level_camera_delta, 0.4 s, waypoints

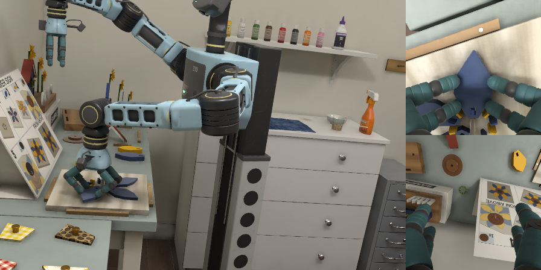R -464 203 1490, 0 100 0, 35 0 -94, 112, tips 19 -66 131, 19 66 131, -19 66 131, -19 -66 131. L -230 484 1080, -1 100 0, -99 -1 17, 31, tips 19 23 110, 19 -23 110, -19 -23 110, -19 23 110. Base. Camera 1355, 3 26 97, 99 -12 0

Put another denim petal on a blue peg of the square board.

R500500500 L500505500500500500485t500496498i500504497m500505498r500496498
